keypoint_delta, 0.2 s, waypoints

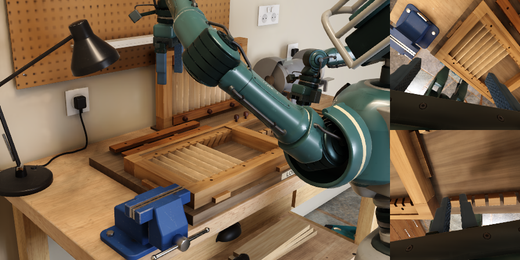R 343 509 1413, -19 96 -19, 70 27 66, 17. L -54 274 1099, 0 100 0, 28 0 96, 110. Base. Camera 621, 1 36 93, 100 -2 0

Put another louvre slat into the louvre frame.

R533495527514509514515502515 L500500500 B500500500
